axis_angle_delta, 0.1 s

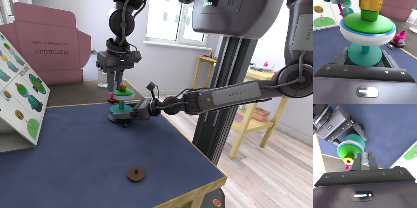R 489 -102 990, -2 -21 -98, 98 19 -6, 18. L 442 -126 877, 60 -74 -31, -78 -63 0, 90. Base. Camera 720 385 1173, -61 -68 -40, -77 62 12

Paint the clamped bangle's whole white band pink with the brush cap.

right position: -0.5 0.5 -0.1; rotation: 0.27 -0.96 0.00 0.9; gripper: 1.2
left position: 0.0 0.0 0.0; rotation: -0.72 0.61 -0.33 0.3; gripper: 8.4
base: 0.0 0.0 0.0
